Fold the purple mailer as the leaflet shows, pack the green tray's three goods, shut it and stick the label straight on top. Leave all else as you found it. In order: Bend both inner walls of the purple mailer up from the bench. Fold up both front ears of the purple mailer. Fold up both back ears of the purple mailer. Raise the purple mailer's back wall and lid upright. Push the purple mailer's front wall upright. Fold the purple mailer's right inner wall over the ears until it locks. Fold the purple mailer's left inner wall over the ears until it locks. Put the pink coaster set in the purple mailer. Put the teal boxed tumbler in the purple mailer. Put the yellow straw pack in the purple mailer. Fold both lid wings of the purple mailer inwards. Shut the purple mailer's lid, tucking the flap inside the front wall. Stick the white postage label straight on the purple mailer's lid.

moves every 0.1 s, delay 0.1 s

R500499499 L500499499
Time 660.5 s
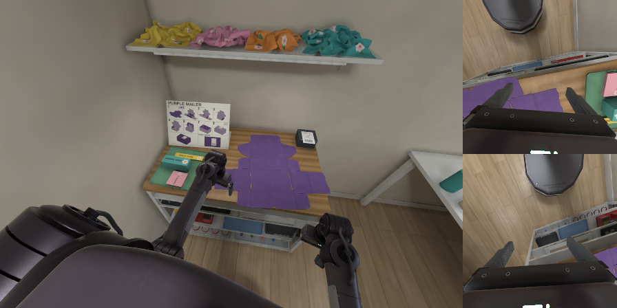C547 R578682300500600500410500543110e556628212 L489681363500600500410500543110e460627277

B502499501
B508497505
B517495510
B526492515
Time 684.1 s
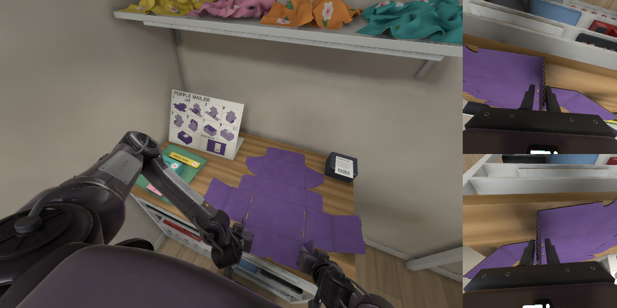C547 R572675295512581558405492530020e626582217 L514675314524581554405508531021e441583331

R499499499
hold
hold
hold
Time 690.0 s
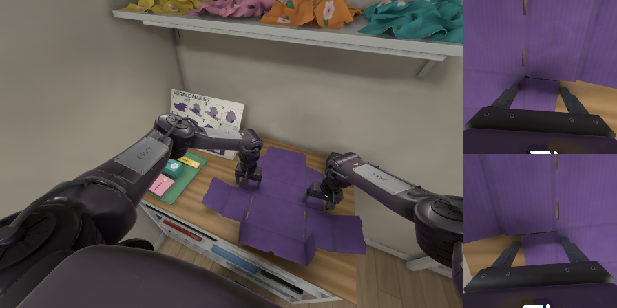C548 R597681343496600501405495532090e593572277 L524681367504600498405505531090e466572334

R492500499 L507501495
R493500500 L508501495
R495500500500500501500 L506501496
R495498500500500501500 L506499496500501499500
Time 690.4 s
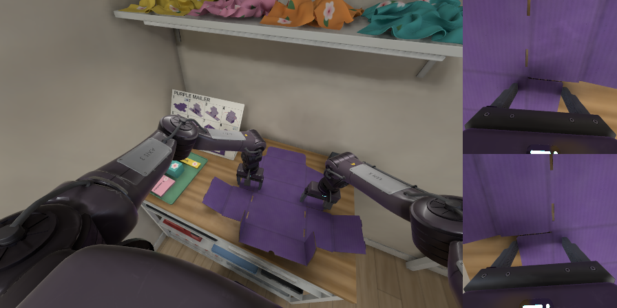C547 R595681344496600502405496532091e593572278 L525681367503600499405503531091e469573334

R494491500500500499500 L506491496500501501500
R492482501499499497500 L508482495501500503500
R488476501498499495500 L512476494502500504500
R486477502499500495500 L513477493502501504500e521488498
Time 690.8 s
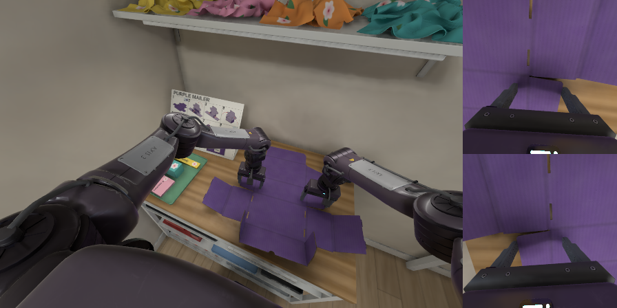C548 R594677344501600500405501532091e592570278 L526677367498600501405497531091e470571333

R496491498501500502500 L502491497499501497500
R509508494503500509500 L490507501497500491500
R512519494502500509500 L487518503497500492500
R507519496502500505500 L493519502499500495500
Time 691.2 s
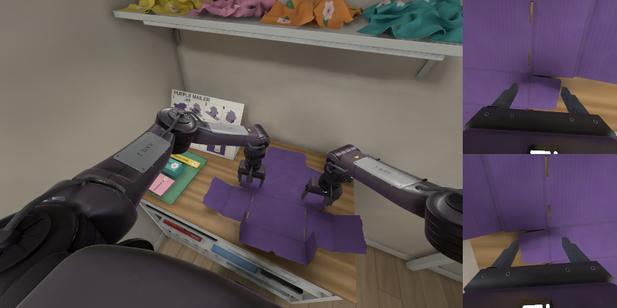C547 R595675344498600501405497532090e595567278 L525675367502600499405502531089e469568335

R495509499503500502500 L503509498501500496500
R488496501504500502500e504496499 L511496494502500496500
R485483503506500503500 L514483493503500494500
R480474504507499504500 L519475491503501492500
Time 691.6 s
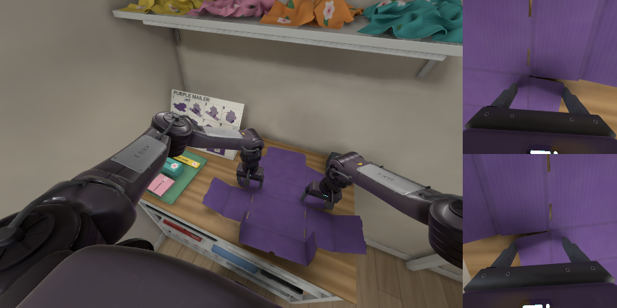C548 R594677344494600507406492532092e599568274 L526677366508600502405507531092e463570335

R473474506508499505500 L526474488503501491500
R469480507508499506479 L531479487502501490479e499493502
R473486507508499507500 L527485490502501489500
R475490507510498509460 L524490490503502487460
